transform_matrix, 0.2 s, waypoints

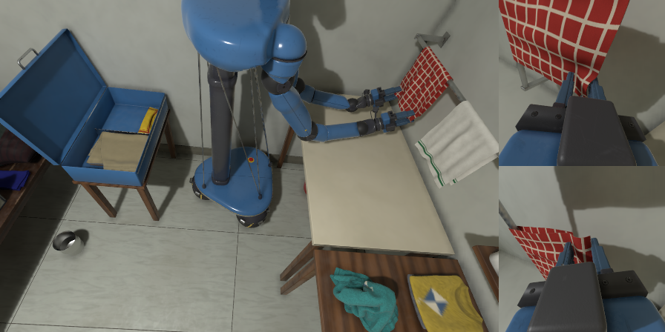R 768 -59 480, 87 -1 50, 50 -1 -87, 35. L 762 113 485, 86 -2 50, 50 -1 -86, 30. Base. Camera -48 -942 1215, 7 58 -81, 99 2 10
right matrix: -0.016 0.500 0.866 0.768 -1.000 -0.008 -0.014 -0.059 0.000 -0.866 0.500 0.480; gripper: 0.035
left matrix: -0.017 0.502 0.865 0.762 -1.000 -0.007 -0.015 0.113 -0.002 -0.865 0.502 0.485; gripper: 0.030
base: 0.000 0.000 0.000

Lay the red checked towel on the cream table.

right matrix: -0.016 0.499 0.867 0.768 -1.000 -0.009 -0.014 -0.059 0.001 -0.867 0.499 0.480; gripper: 0.025
left matrix: -0.016 0.503 0.864 0.762 -1.000 -0.007 -0.015 0.113 -0.002 -0.865 0.503 0.485; gripper: 0.000
